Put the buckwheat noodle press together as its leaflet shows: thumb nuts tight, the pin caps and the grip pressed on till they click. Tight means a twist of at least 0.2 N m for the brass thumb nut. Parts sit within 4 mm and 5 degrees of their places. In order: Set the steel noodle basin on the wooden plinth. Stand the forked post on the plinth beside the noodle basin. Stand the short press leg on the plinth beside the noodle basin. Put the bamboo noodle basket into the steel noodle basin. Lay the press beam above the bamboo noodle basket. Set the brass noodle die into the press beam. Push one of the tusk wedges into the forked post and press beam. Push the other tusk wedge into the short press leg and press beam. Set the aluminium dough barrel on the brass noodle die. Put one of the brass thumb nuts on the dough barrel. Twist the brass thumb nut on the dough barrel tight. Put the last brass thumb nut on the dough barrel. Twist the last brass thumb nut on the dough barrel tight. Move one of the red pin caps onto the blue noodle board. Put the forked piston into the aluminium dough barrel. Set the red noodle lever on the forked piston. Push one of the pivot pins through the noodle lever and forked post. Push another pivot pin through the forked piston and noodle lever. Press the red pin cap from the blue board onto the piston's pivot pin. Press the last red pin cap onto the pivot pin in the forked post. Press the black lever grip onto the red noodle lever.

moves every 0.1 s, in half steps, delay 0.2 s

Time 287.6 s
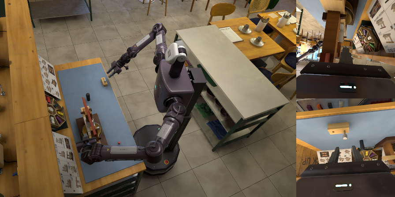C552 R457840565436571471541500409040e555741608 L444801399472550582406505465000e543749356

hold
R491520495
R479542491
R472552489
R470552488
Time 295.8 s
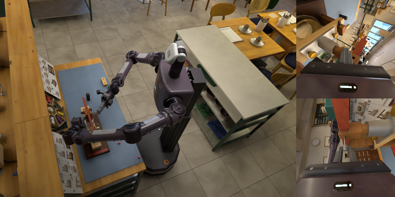C552 R458794438465500406500600500019e508789574 L436802431515544589479414546000e515750382

R476498489
R479498491
R483498492
R492498497
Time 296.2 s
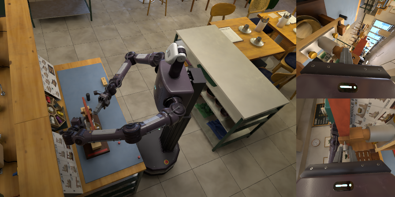C552 R452794435465500406500600500019e505789570 L436802431515543589479414546000e515750382

hold
hold
hold
R500498500500502500513
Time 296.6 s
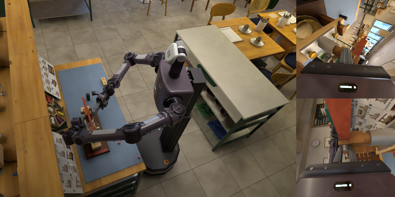C552 R450794434465500406500600500019e505789569 L436802431515544589479414546000e515750382

hold
hold
hold
R505500511 L498498496
R514494535 L484494484
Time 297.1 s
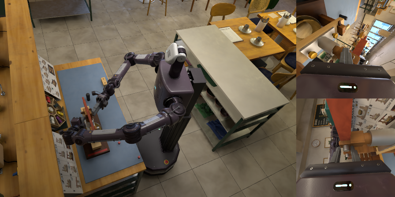C552 R450793434464500407500600500031e505789569 L436802431515544589479414546000e515750382

R521488552 L477486477500500502500
R523490552 L485472478503500506500
R519494538 L501454478505502511500
R510494517 L522434479508502515500
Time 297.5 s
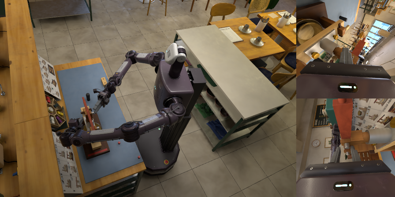C552 R453792442464500407500600500032e509787578 L432800427514543589480413545000e512754387

L540420483508502519538
L557406487509502523500
L567398492509502525500
L574396497509502525500
